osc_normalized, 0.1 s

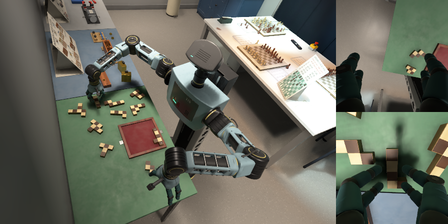R 416 -457 57, 0 0 -100, 99 -15 0, 35, tips 19 -25 131, 19 26 131, -19 26 131, -19 -25 131. L 464 303 311, 0 0 -100, 0 -100 0, 112, tips 19 66 131, 19 -66 131, -19 -66 131, -19 66 131. Base. Camera 737 450 1101, -49 -42 -76, -79 59 18

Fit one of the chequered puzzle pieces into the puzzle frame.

[0.000, -0.002, -0.028, 0.000, 0.000, 0.000, 0.37, 0.000, 0.000, 0.000, 0.000, 0.000, 0.000, 0.000, 0.000, 0.000, 0.000, 0.000, 0.000, 0.000, 0.000, 0.000, 0.000, 0.000, 0.000, -1.00, 0.000, 0.000, 0.000, 0.000, 0.000, 0.000, 0.000, 0.000, 0.000, 0.000, 0.000, 0.000, 0.000, 0.000, 0.000]
